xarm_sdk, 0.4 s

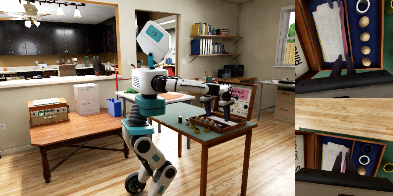R 603 -236 66, 15 3 -99, -97 -19 -15, 15. L 566 -50 65, 15 3 -99, -97 -19 -15, 16. Base. Camera -496 -1417 578, 34 92 -21, 94 -35 -2
right.set_servo_cartesian([602.7, -235.9, 66.0, -171.3, -0.2, -78.8])
right.set_gripper_position(99)
left.set_servo_cartesian([565.7, -49.6, 65.5, -171.2, -0.2, -79.1])
left.set_gripper_position(105)
base.move(0.0, 0.0, 0.0)

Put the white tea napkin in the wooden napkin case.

right.set_servo_cartesian([604.9, -234.9, 88.9, -161.9, -0.2, -78.8])
left.set_servo_cartesian([567.4, -48.8, 88.9, -161.7, 0.0, -79.1])
